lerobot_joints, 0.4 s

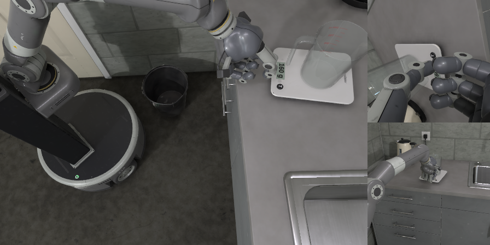R joints 50 34 -15 56 -6 60 173, 490 -693 98, 32 -55 -77, -20 75 -63, 0, tips 0 0 176, 30 14 133, 0 15 132, -30 14 133. Torso joints 490. Camera 110 -840 666, 22 33 -92, 70 -71 -9
{"j1.pos": 49.7, "j2.pos": 34.0, "j3.pos": -15.2, "j4.pos": 56.0, "j5.pos": -5.6, "j6.pos": 59.9, "j7.pos": 172.6, "grip.pos": 0, "thumb_x.pos": 0.0, "thumb_y.pos": -0.3, "thumb_z.pos": 176.2, "index_x.pos": 30.3, "index_y.pos": 14.0, "index_z.pos": 132.6, "middle_x.pos": 0.0, "middle_y.pos": 14.6, "middle_z.pos": 132.2, "ring_x.pos": -30.3, "ring_y.pos": 14.0, "ring_z.pos": 132.6, "t1.pos": 489.9}

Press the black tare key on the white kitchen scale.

{"j1.pos": 47.6, "j2.pos": 36.8, "j3.pos": -18.0, "j4.pos": 53.0, "j5.pos": -3.3, "j6.pos": 59.4, "j7.pos": 172.8, "grip.pos": 0, "thumb_x.pos": 0.0, "thumb_y.pos": -0.2, "thumb_z.pos": 176.2, "index_x.pos": 30.3, "index_y.pos": 14.1, "index_z.pos": 132.5, "middle_x.pos": 0.0, "middle_y.pos": 14.8, "middle_z.pos": 132.4, "ring_x.pos": -30.3, "ring_y.pos": 14.1, "ring_z.pos": 132.5, "t1.pos": 490.2}
